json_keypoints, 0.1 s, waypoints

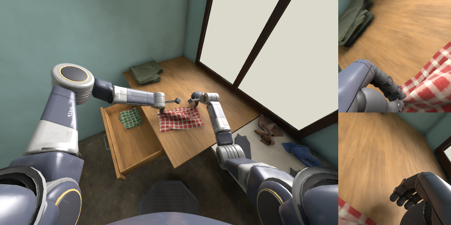R 691 -187 780, 17 3 -99, 97 17 17, 42, tips 15 19 124, 21 75 125, 4 75 125, -12 76 121, -27 78 110. L 580 49 814, -5 0 -100, -99 -11 5, 0, tips 16 -40 124, 23 -50 125, 7 -51 125, -10 -43 56, -22 -42 51. Base. Head 0 52. Camera 109 0 1407, 61 0 -79, 0 -100 0
{"right": {"points": [671.2, -190.5, 898.6, 661.3, -192.0, 775.1, 721.1, -181.6, 785.6], "thumb": [15.0, 18.6, 124.3], "index": [21.0, 75.3, 125.4], "middle": [4.2, 75.2, 124.9], "ring": [-12.2, 75.6, 121.4], "little": [-27.0, 77.7, 109.6]}, "left": {"points": [586.1, 49.6, 933.6, 569.6, 48.1, 814.3, 589.5, 50.2, 813.2], "thumb": [15.6, -39.6, 124.1], "index": [23.4, -50.1, 125.4], "middle": [6.7, -50.9, 125.3], "ring": [-10.0, -42.7, 56.0], "little": [-21.8, -41.5, 50.9]}, "base": [0.0, 0.0, 0.000], "head": [0.001, 0.906]}

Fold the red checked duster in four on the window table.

{"right": {"points": [670.7, -190.6, 896.6, 661.1, -192.4, 773.2, 720.4, -181.7, 783.6], "thumb": [15.0, 17.6, 124.3], "index": [21.0, 75.7, 124.9], "middle": [4.1, 75.7, 124.9], "little": [-27.0, 77.9, 109.6]}, "left": {"points": [589.2, 53.6, 921.9, 572.6, 51.6, 802.6, 592.4, 54.3, 801.5], "thumb": [20.2, -76.3, 103.8], "index": [17.7, -31.9, 115.5], "middle": [3.8, -32.9, 113.6], "ring": [-10.2, -43.0, 55.9], "little": [-21.4, -41.3, 51.0]}, "base": [-0.6, -0.2, 0.001], "head": [0.006, 0.911]}
